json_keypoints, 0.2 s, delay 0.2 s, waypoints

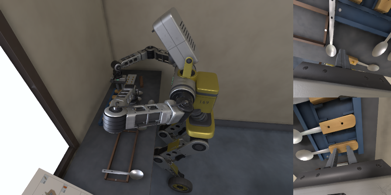R 520 -141 56, 0 0 -100, 99 12 0, 27. L 315 117 74, -6 -1 -100, 18 -98 0, 0. Base. Camera 68 722 792, 20 -72 -66, -97 -24 -3
{"right": {"points": [520.0, -140.7, 175.6, 496.3, -143.6, 55.7, 543.2, -138.1, 55.6]}, "left": {"points": [322.2, 118.0, 193.7, 316.9, 107.3, 73.9, 313.3, 127.0, 73.9]}, "base": [0.0, 0.0, 0.000]}

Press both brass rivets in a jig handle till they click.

{"right": {"points": [520.1, -143.2, 179.6, 496.6, -145.7, 59.6, 543.6, -139.7, 59.6]}, "left": {"points": [325.1, 123.3, 193.1, 322.3, 98.2, 73.4, 313.8, 145.5, 73.3]}, "base": [0.2, -0.1, 0.000]}
